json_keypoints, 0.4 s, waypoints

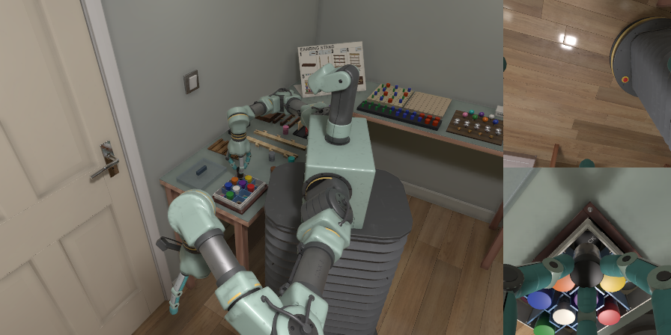R 372 -301 78, 1 -1 -100, -99 17 -1, 25, tips 0 -21 146, 18 11 146, -16 9 146. L 307 403 265, 0 0 -100, 35 -94 0, 142, tips 0 82 147, 71 -41 147, -71 -41 147. Base. Camera 107 862 966, 15 -79 -60, -99 -17 -2
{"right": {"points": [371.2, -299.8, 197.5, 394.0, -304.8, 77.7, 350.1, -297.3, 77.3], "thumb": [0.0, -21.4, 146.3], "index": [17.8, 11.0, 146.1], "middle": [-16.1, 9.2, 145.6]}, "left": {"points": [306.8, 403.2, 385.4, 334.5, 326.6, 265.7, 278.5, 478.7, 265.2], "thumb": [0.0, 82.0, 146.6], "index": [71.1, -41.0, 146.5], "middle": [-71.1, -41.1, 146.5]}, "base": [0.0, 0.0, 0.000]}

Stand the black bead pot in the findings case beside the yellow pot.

{"right": {"points": [370.2, -299.9, 168.7, 386.2, -303.9, 48.9, 357.0, -298.9, 48.5], "thumb": [0.0, -14.2, 143.7], "index": [8.7, 4.9, 141.7], "middle": [-7.7, 4.2, 141.6]}, "left": {"points": [306.6, 402.8, 385.6, 334.2, 326.3, 265.8, 278.3, 478.5, 265.5]}, "base": [0.1, 0.0, 0.000]}
